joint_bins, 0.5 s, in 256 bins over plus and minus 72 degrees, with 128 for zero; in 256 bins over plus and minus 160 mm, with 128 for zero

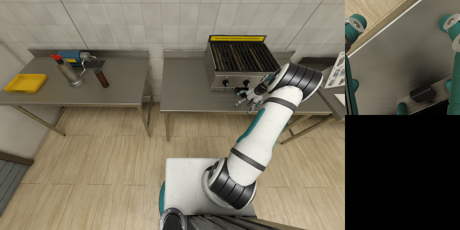R joints 35 51 80 10 40 -42, 623 -360 39, 19 0 -98, 98 0 19, 145, tips 0 -81 147, 77 -25 147, 47 65 147, -47 65 147, -76 -25 147. Torso joints 630. Base. Camera 12 185 803, 54 1 -84, 1 -100 0

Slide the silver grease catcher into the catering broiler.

124 138 109 126 137 135 237 128 128 128 128 128 128 128 128 128 128 128 128 128 128 128 128 128 128 128
